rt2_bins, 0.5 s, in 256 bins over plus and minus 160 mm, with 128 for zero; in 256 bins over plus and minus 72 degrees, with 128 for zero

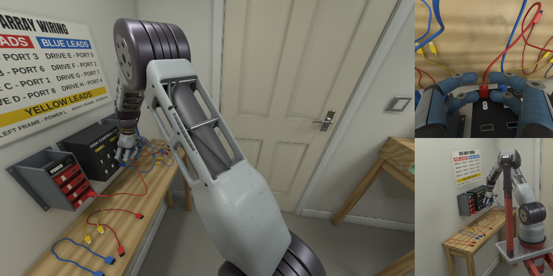R 927 55 968, 9 16 -98, -64 76 7, 17, tips 19 -17 131, 18 16 130, -18 18 131, -18 -16 130. Base. Camera 277 132 1414, 65 -56 -51, -65 -76 0

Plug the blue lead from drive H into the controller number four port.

0 125 126 136 128 128 128 220 128 128 128 128 128 128 128 128 128 128 128 128 128 128 128
